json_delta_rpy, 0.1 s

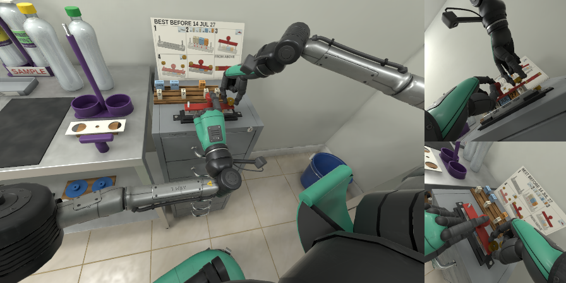R 479 -337 924, 1 -1 -100, 98 19 1, 2, tips 3 34 124, 27 58 125, 7 44 69, -10 42 62, -22 41 56. L 474 -256 895, 86 -25 -45, -44 10 -89, 0, tips 32 -78 94, 28 -110 121, 6 -40 64, -10 -37 59, -22 -38 55. Base. Head -31 40. Camera 157 -43 1224, 52 -40 -76, -50 -86 10

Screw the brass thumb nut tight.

{"right": {"grip": 0.00, "thumb": {"thumb_x": 1.1, "thumb_y": 0.2, "thumb_z": -0.7}}}
